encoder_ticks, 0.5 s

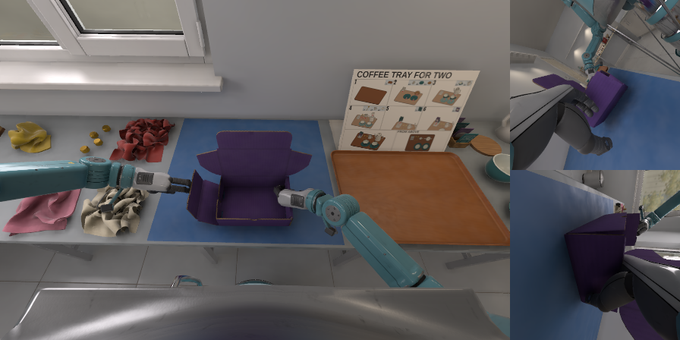R joints 5 23 -31 98 43 -33 -87, 443 -108 808, 71 -1 -70, 2 100 1, 3, tips 14 38 124, 19 56 125, 3 56 125. L joints 71 55 -116 78 -2 44 35, 420 236 855, 24 -39 -89, 10 92 -38, 55, tips 15 -12 124, 21 -82 126, 4 -82 125. Torso joints 383. Base. Head 0 56. Camera 113 0 1427, 56 0 -83, 0 -100 0
2100,2312,1700,3161,2538,1674,1062,3,14,38,124,19,56,125,3,56,125,2859,2677,725,2935,2028,2554,2442,55,15,-12,124,21,-82,126,4,-82,125,383,0,0,2048,2048,2687

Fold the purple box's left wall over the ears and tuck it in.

2103,2313,1693,3143,2548,1694,1047,0,19,70,108,20,36,116,4,45,119,2802,2578,803,2914,2082,2563,2425,55,15,-12,124,21,-82,126,3,-82,125,383,0,0,2048,2048,2687
